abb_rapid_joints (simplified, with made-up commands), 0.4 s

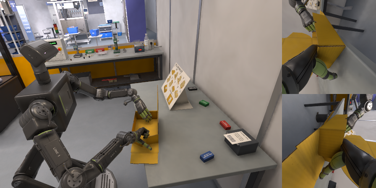R joints 38 44 -59 103 42 -32 -49, 543 -117 806, 75 -4 -66, 5 100 -1, 76, tips 14 -17 121, 16 105 124, 7 44 74, -10 40 66, -21 39 59. L joints 34 30 -32 84 72 -58 -94, 580 138 802, 63 -10 -77, 14 99 -1, 80, tips 15 0 124, 21 -94 125, 4 -94 125, -12 -95 122, -27 -92 108. Torso joints 387. Base. Camera 453 -844 1530, 8 88 -47, 99 -13 -8
T_ROB_R: MoveAbsJ [38.3,43.5,-58.7,103.2,42.5,-32.5,-48.6], v10, fine, tool0;
T_ROB_R: g_MoveTo 76.2;
T_ROB_R: Set_thumb [14.2,-16.6,120.8];
T_ROB_R: Set_index [15.5,105.3,123.7];
T_ROB_R: Set_middle [6.6,44.0,74.3];
T_ROB_R: Set_ring [-10.0,40.2,66.1];
T_ROB_R: Set_little [-21.0,38.8,59.2];
T_ROB_L: MoveAbsJ [34.4,29.6,-32.1,84.0,72.4,-57.8,-93.9], v10, fine, tool0;
T_ROB_L: g_MoveTo 79.5;
T_ROB_L: Set_thumb [14.8,0.4,124.0];
T_ROB_L: Set_index [20.7,-94.3,125.2];
T_ROB_L: Set_middle [3.6,-94.0,125.5];
T_ROB_L: Set_ring [-12.2,-94.9,122.0];
T_ROB_L: Set_little [-27.2,-91.8,108.2];
Set_torso [387.1];
Set_base [0.0,0.0,0.0];

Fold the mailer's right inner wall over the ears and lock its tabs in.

T_ROB_R: MoveAbsJ [42.8,47.2,-55.0,113.5,44.8,-42.1,-43.4], v200, fine, tool0;
T_ROB_R: g_MoveTo 72.8;
T_ROB_R: Set_thumb [15.2,-12.6,122.9];
T_ROB_R: Set_index [15.5,105.7,124.2];
T_ROB_R: Set_middle [6.6,43.6,74.0];
T_ROB_R: Set_ring [-10.0,40.3,66.3];
T_ROB_R: Set_little [-20.7,38.8,59.2];
T_ROB_L: MoveAbsJ [41.8,31.9,-33.0,89.3,74.4,-71.5,-80.3], v200, fine, tool0;
T_ROB_L: g_MoveTo 79.4;
T_ROB_L: Set_thumb [14.9,0.3,124.1];
T_ROB_L: Set_index [20.7,-94.8,125.4];
T_ROB_L: Set_middle [4.4,-94.5,124.7];
T_ROB_L: Set_ring [-12.2,-95.1,121.9];
T_ROB_L: Set_little [-28.1,-95.3,106.5];
Set_base [0.1,0.0,0.0];
